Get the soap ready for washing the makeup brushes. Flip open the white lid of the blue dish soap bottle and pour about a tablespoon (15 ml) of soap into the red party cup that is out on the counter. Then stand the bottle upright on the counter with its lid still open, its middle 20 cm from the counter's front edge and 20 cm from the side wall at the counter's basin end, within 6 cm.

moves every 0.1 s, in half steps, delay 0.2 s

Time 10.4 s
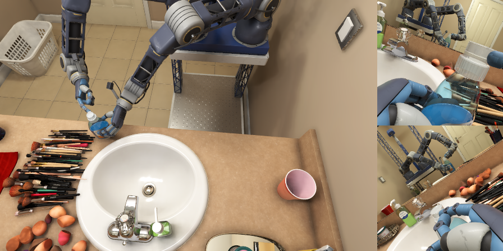C561 R417656362592512462460513409000t527565579i524592602m505533554r491532549e423584428 L414678345412533465463501593033t515484604i518438605m504438605r490439602e497604400

R504482495502500501500
R505480494505500504500i503500500
R507476490511500508500
R508474489517500510500
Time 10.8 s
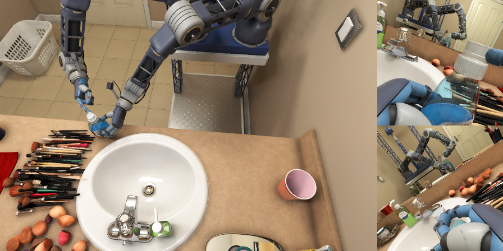C561 R417654361591513462460515410000t527565579i519592602m505533554r491532549e424582428 L414678345412533465463501593033t515483604i518438605m504438605r490439602e497604400

R509474484523500512500i508500500 L502512507t497459481
R509482482528500513500i505500500
R511486478529500514500i501500500
R512488477528500513500
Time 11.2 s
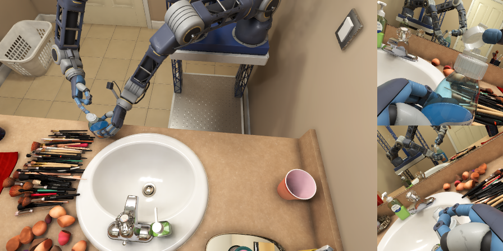C561 R419650357590527465458528414000t527565579i525592602m505533554r491532549e432570423 L414678345412533465463501593033t516483604i518438605m504438605r490439602e497604400

R512492477528500513500i499500500
R512494477526500512500
R512496481521500508500
R507494490515500506500
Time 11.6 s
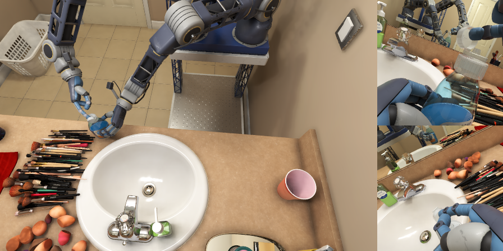C561 R421649352587542473455542421000t527565579i525592602m505533554r491532549e441564417 L414678345412533465463501593033t516483604i518438605m504438605r490439602e497604400

R500484503 Lt497458481r500505499
R494472518
R485460536
R481452548
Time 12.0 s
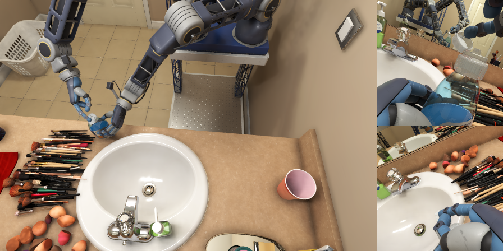C561 R421647351586546476454546424000t527565579i525592602m505533554r491532549e444562415 L414678345412533465463501593033t515484604i518438605m504438605r490439602e497604400

R477452560 Lt497458480
R472456571
R468458581
R468460583
